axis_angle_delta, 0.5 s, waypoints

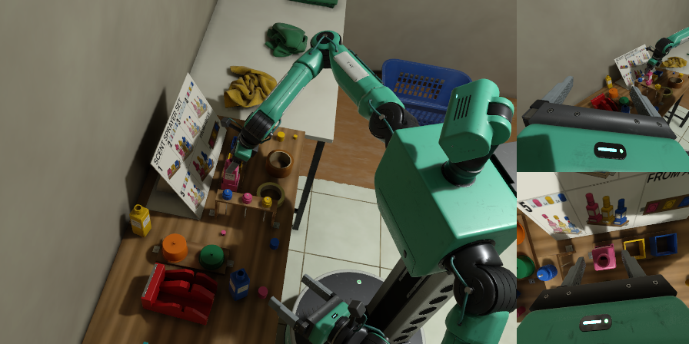R 476 -450 147, 32 -14 -94, -41 -91 0, 70. L 497 152 444, 52 -85 -13, -82 -44 -38, 110. Camera 766 530 1426, -23 -57 -79, -96 25 9

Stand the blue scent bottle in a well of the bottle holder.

right position: -0.1 9.0 5.7; rotation: 0.01 -0.01 1.00 9.3
left position: 0.0 0.0 0.0
